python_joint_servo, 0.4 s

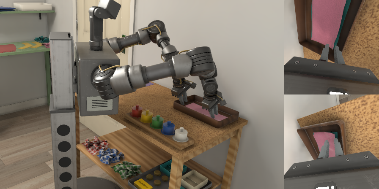R joints 114 23 -126 95 -44 1 -133, 647 -158 56, 38 19 -90, -81 -41 -43, 18. L joints 115 -8 -118 95 -72 2 127, 553 28 57, 38 19 -91, -81 -41 -42, 18. Torso joints 594. Base. Camera -116 -1384 687, 26 89 -36, 96 -26 6
right.servo_j([1.981, 0.399, -2.194, 1.662, -0.768, 0.019, -2.327])
right.gripper.move(0.018)
left.servo_j([2.005, -0.139, -2.063, 1.660, -1.258, 0.035, 2.213])
left.gripper.move(0.018)
torso.move(0.594)
base.move(0.000, 0.000, 0.000)

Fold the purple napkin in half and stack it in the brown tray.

right.servo_j([2.060, 0.406, -2.164, 1.733, -0.842, 0.061, -2.227])
left.servo_j([2.098, -0.115, -2.050, 1.718, -1.227, 0.116, 2.188])
